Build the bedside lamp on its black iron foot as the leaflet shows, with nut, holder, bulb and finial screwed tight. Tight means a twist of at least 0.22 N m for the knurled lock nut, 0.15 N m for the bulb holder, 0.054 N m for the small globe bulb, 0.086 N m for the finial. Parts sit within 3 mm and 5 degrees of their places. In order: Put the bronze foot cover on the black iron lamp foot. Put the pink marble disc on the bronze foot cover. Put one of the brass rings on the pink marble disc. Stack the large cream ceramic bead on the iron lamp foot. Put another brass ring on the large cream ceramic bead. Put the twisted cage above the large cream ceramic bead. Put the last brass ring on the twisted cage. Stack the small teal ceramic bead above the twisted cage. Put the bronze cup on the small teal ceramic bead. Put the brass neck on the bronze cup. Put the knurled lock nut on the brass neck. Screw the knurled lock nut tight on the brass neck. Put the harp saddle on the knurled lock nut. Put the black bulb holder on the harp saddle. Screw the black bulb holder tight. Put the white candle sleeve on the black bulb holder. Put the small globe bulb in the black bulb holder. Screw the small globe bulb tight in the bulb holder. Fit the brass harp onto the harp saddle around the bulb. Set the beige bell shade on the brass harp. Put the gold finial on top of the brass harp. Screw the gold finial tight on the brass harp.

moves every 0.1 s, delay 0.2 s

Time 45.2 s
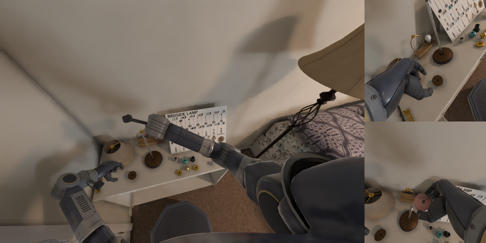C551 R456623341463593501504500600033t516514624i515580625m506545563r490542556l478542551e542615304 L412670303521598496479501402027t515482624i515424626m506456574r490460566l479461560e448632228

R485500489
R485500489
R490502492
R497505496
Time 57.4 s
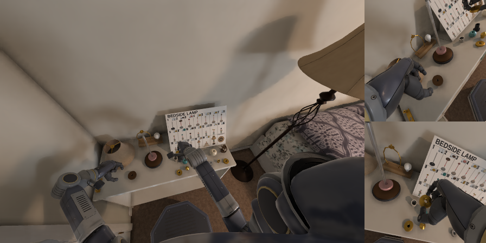C551 R491665330473596497488500599020t517522607i517570608m506545564r490543556l478542551e550630238 L412670303520598496479500402027t515482624i515424626m506456574r490460566l479461560e448632228

R469468507500483501500t500504498i501494498m500500499
R469468507499482501500i501495498
R470467508499482500500i501494498
R470467508500483500500t500505499i501493498
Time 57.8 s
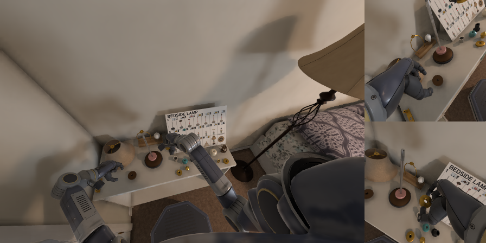C551 R477651333475596490462500593020t517522607i517570608m506545563r490543556l478542551e548632257 L412670303520598496479500402027t515482624i515424626m506456574r490460566l479461560e448632228

R470468507500483501500t500504499i501494498
R470468507500482501500t499503499i500495498
R473470507500484500500t500504498i501494498
R478475505500488500500t500505498i501493497
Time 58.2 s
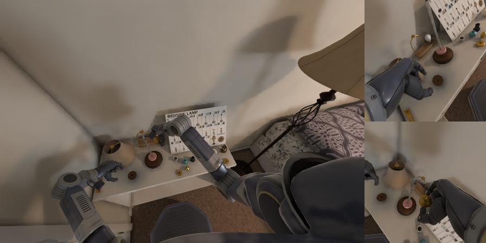C551 R463637336478596483439500579020t517522607i517570608m506545563r490543556l478542551e544628280 L412670303520598496479500402027t515482624i515424626m506456574r490460566l479461560e448632228

R486483503500492501500t500504499i501494498
R494492501500496501500t500503499
Ri500495499
hold
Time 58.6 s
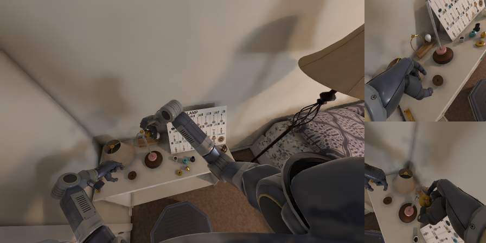C551 R455628338482596479426501567020t517522607i517570608m506545563r490543556l478542551e538621294 L412670302520598496479500402027t515482624i515424626m506456574r490460566l479461560e448632228

hold
hold
R494500497
R488500494
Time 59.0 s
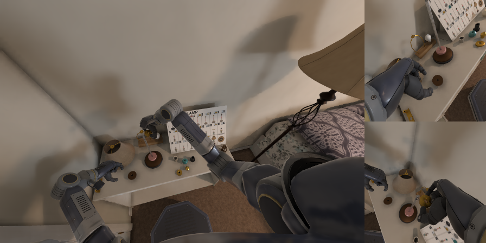C551 R454628338482596479426500567020t517522607i517570608m506545563r490543556l478542551e538621295 L412670303520598496479500402027t515482624i515424626m506456574r490460566l479461560e448632228

R485500493
R486501494
R492504496
R498505498
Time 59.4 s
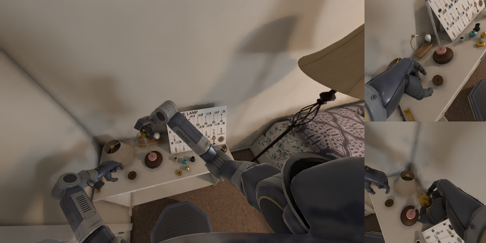C551 R449628337482596479426500567020t517522607i517570608m506545563r490543556l478542551e536620296 L412670303520598496479500402027t515482624i515424626m506456574r490460566l479461560e448632228

R500506499
R501506499
R501506499
R501505499
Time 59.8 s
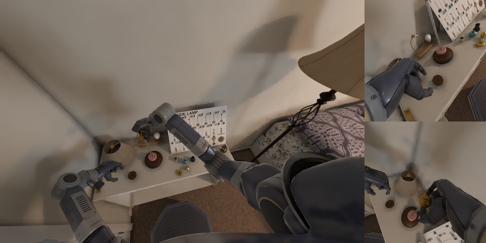C551 R447631336482596479426500567020t517522607i517570608m506545563r490543556l478542551e535620295 L412670303520598496479500402027t515482624i515424626m506456574r490460566l479461560e448632228

R501503499
R501501499
hold
R501500499
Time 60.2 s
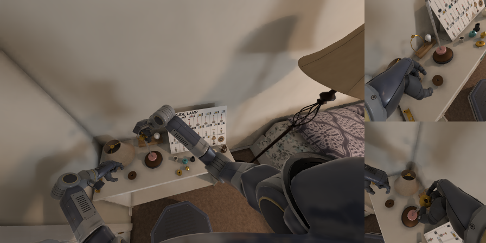C551 R447633336482596479426500567020t517522607i517570608m506545563r490543556l478542551e535621294 L412670303520598496479500402027t515482624i515424626m506456574r490460566l479461560e448632228

hold
hold
hold
R501508499499500502500
R501517499497500503500
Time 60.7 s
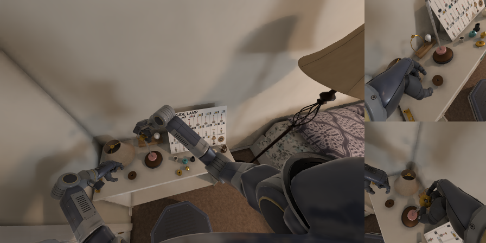C551 R448633336482596479426500567020t517522607i517570608m506545563r490543556l478542551e535621294 L412670303520598496479500402027t515482624i515424626m506456574r490460566l479461560e448632228

R501525499496500503500
R501530499497500503500
R501537499498500503500
R501543499
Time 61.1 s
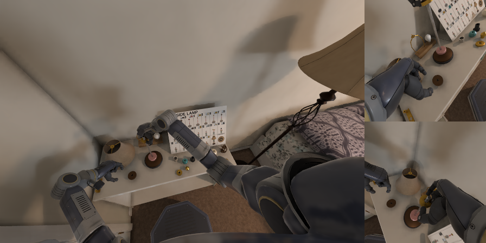C551 R447640336478595476426501567020t517522607i517570608m506545563r490543556l478542551e537623291 L412670303520598496479500402027t515482624i515424626m506456574r490460566l479461560e448632228

R501545499499500502500i501494498
R501546499499500502500t499505498i501493497
R501546499499500501500t499506498i501492497
R501545499499500501500t500507498i502491497e502500499
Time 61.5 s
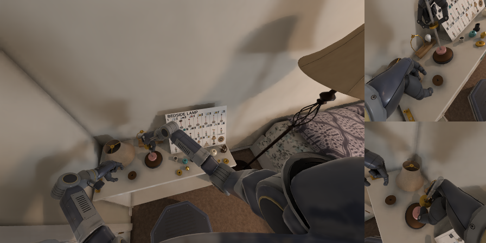C551 R447661336475593472426500567020t517522607i517570608m506545563r490543556l478542551e539626285 L412670303520598496479500402027t515482624i515424626m506456574r490460566l479461560e448632228

R501544499499500502500t501508498i502490497
R501542500499500502500t501509497i502489496
R501532499i501490496
R502522499
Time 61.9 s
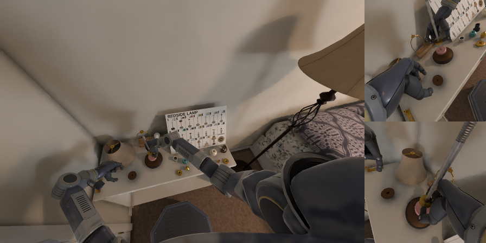C551 R447681336473592470426500567020t517522607i517570608m506545563r490543556l478542551e540627283 L412670303520598496479500402027t515482624i515424626m506456574r490460566l479461560e448632228

R501514499500501500500
R501509499
R501504500
Rt500507498r499501499l500500499
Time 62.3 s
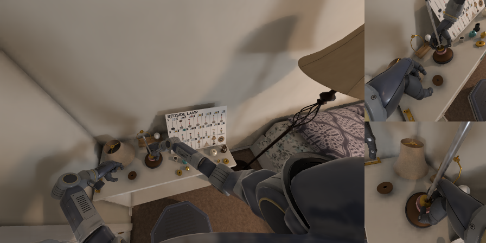C551 R447691336473591470426500567020t517523606i517570608m506545563r490543556l478542551e538626284 L412671303520598496479500402027t515482624i515424626m506456574r490460566l479461560e448632228

Rt500506498i501492497
Rt500503499i501494499
Rt500502499i501496499
Rt500501500i500498500
R500500499500499500500t500499500i500500499
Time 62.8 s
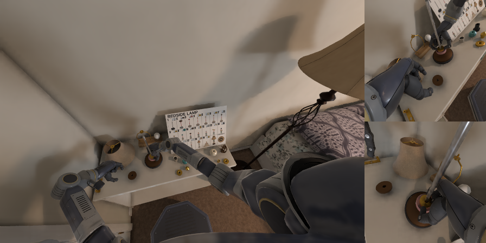C551 R447691336473591470426500567020t517523607i517570608m506545563r490543556l478542551e538626284 L412671303520598496479500402027t515482624i515424626m506456574r490460566l479461560e448632228

Rt500498500i500501500
R501499500t499496500i499503500
R505496503t499496500i500504500
R509493507t499494501i499507500m500499505r500500503l501498502
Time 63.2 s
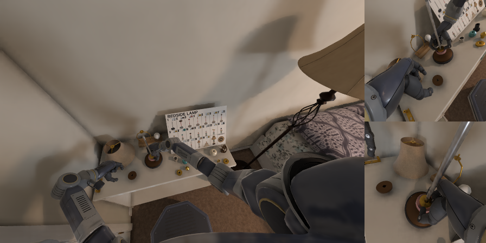C551 R447692336473591470426500567021t517522607i517571608m506545563r490544556l478542551e537626285 L412670303520598496479500402027t515482624i515424626m506456574r490460566l479461560e448632228

R513489510t499497500m500498507r500498506l501498505
R516485512t500498500m500499509r500497507l501499504
R520482512i500501500m500500506r500499504l501499506
R521481510m500501504r500500502
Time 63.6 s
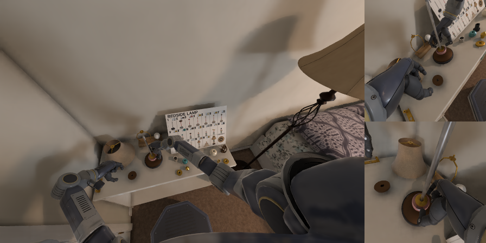C551 R450690338473591470426500567029t516516607i516577608m506544565r490543557l478540552e539626285 L412671303520598496479500402027t515482624i515424626m506456574r490460566l479461560e448632228

R517485506r500500502l500500504
R512489503r500500502l500500502
R507494501m500500501
Rr500500501
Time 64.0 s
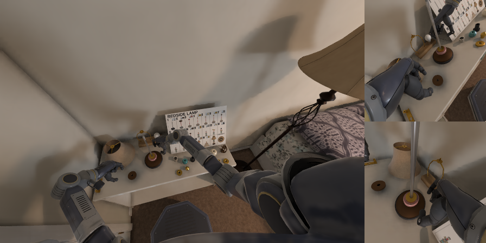C551 R458682343473592470426500567031t516515607i516579608m506543573r490541563l479539558e543627284 L412670303520598496479500402027t515482624i515424626m506456574r490460566l479461560e448632228

Rr500499501
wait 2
Rt500499504i499502505
Rt503492512i498511514
Rt500483516i499521516
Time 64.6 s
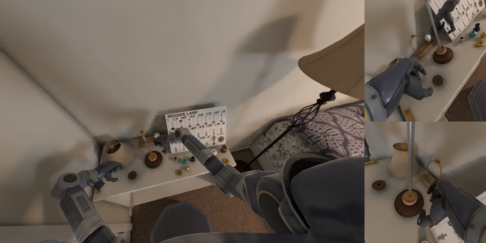C551 R460680344473591470426500567031t516515607i516579608m506544574r490540565l479539559e543627283 L412670303520598496479500402027t515482624i515424626m506456574r490460566l479461560e448632228

Rt497476511i500522509r500500501
Rt499482505
Rt500489500i501505499
Rt500496499
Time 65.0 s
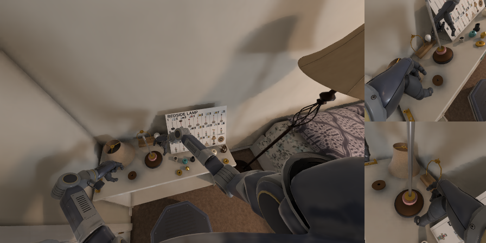C551 R460680344473591470426500567063t515495624i514602624m506544574r490540566l479539559e543627283 L412670303520598496479500402027t515482624i515424626m506456574r490460566l479461560e448632228

hold
hold
R509499499t499511501i500486502
R520500499t500518502i500481502
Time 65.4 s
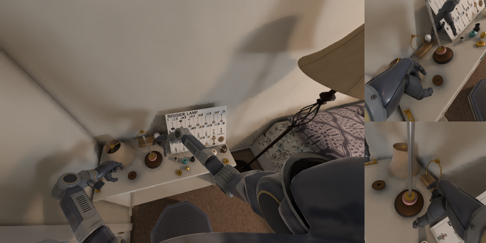C551 R460680344473591470426500567071t516488623i515605623m506544574r490540566l479539559e543627283 L412670303520598496479500402027t515482624i515424626m506456574r490460566l479461560e448632228

R533500500t500517501
R544501499500499500500t500508501i500494501r500500499
R550501499500498500500t500520499i501481499m500500497r500500497l500501498
R551501500t500502500i500499500m499500500r501500500l501500500
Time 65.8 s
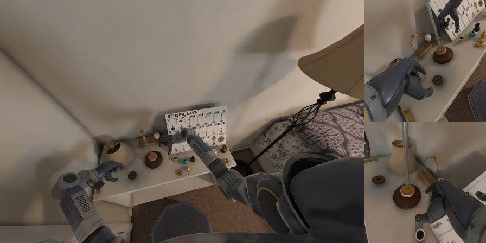C551 R471680344473592470426500567045t515505624i515587625m506544574r490540566l479539559e546629279 L412671303520598496479500402027t515482624i515424626m506456574r490460566l479461560e448632228

R551501500500498500500m500500501r500500501l500500501
R552501500501498499500t500492500
R552502499
R552502499500498499500
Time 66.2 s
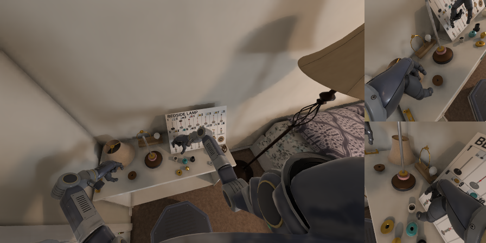C551 R493681344474592470424499565039t515510625i515584626m506543574r490540566l479539560e550631272 L412670303520598496479500402027t515482624i515424626m506456574r490460566l479461560e448632228

R552501499
R553501500500498499500
R552502500
R552501500
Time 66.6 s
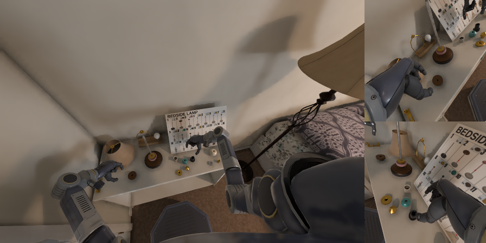C551 R516682344475592470423500564042t515507625i515586625m506544575r490540566l478539560e552631269 L412670303520598496479500402027t515482624i515424626m506456574r490460566l479461560e447632228

R552501500500498499500
R552501500e517495512
R550502500
R546504501500499499500
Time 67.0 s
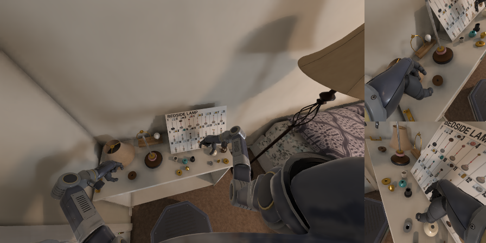C551 R539683344476592470421500562042t515507625i515586625m506544575r490540566l478539560e555630272 L411670303520598496479500402027t515482624i515424626m506456574r490460566l479461560e447632228

R530510504501498499500
R512515507
R502511505
R500504502
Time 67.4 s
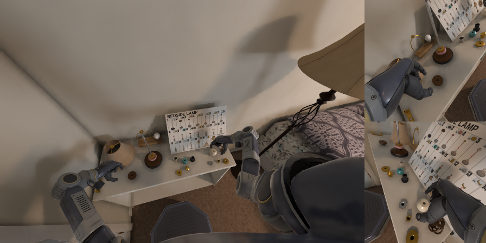C551 R556686346477593470420500560042t515507625i515586625m506544575r490540566l478539560e562627277 L411670303520598496479500402027t515482624i515424626m506456574r490460566l479461560e447632228

hold
hold
hold
hold
